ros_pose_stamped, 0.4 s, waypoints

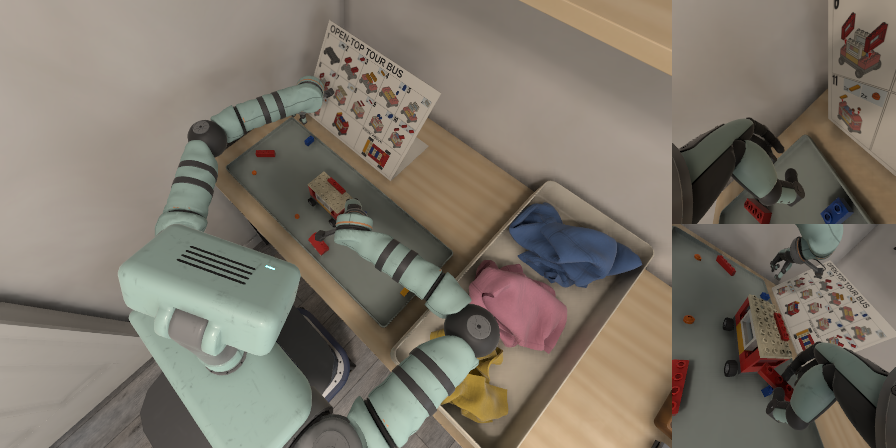R 474 100 102, 2 2 -100, 76 64 3, 5, tips 15 26 90, 15 50 91, 5 38 53. L 610 487 83, 0 0 -100, 7 -100 0, 15, tips 14 -20 91, 14 -59 92, 5 -36 62. Base. Camera 227 -146 897, 24 31 -92, 72 -69 -4
right_pose: {position: {x: 0.4741, y: 0.0996, z: 0.1025}, orientation: {x: 0.422, y: 0.907, z: 0.012, w: 0.005}}
right_gripper: {position: 0.0055}
right_thumb: {thumb_x: 0.0148, thumb_y: 0.0257, thumb_z: 0.0902}
right_index: {index_x: 0.0151, index_y: 0.0498, index_z: 0.0913}
right_middle: {middle_x: 0.0053, middle_y: 0.0376, middle_z: 0.0533}
left_pose: {position: {x: 0.6101, y: 0.4866, z: 0.0829}, orientation: {x: -0.999, y: -0.034, z: 0.000, w: 0.001}}
left_gripper: {position: 0.0147}
left_thumb: {thumb_x: 0.0137, thumb_y: -0.0201, thumb_z: 0.0908}
left_index: {index_x: 0.0140, index_y: -0.0586, index_z: 0.0915}
left_middle: {middle_x: 0.0053, middle_y: -0.0362, middle_z: 0.0623}
base: {forward: 0.0000, left: 0.0000, turn_left: 0.000}

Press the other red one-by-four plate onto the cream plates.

right_pose: {position: {x: 0.4727, y: 0.1568, z: 0.1276}, orientation: {x: 0.584, y: 0.811, z: 0.011, w: 0.007}}
right_gripper: {position: 0.0000}
right_thumb: {thumb_x: 0.0154, thumb_y: 0.0316, thumb_z: 0.0871}
right_index: {index_x: 0.0162, index_y: 0.0430, index_z: 0.0879}
right_middle: {middle_x: 0.0054, middle_y: 0.0377, middle_z: 0.0532}
left_pose: {position: {x: 0.6101, y: 0.4865, z: 0.0829}, orientation: {x: -0.999, y: -0.034, z: 0.000, w: 0.001}}
left_thumb: {thumb_x: 0.0138, thumb_y: -0.0196, thumb_z: 0.0910}
left_index: {index_x: 0.0140, index_y: -0.0579, index_z: 0.0914}
left_middle: {middle_x: 0.0053, middle_y: -0.0364, middle_z: 0.0617}
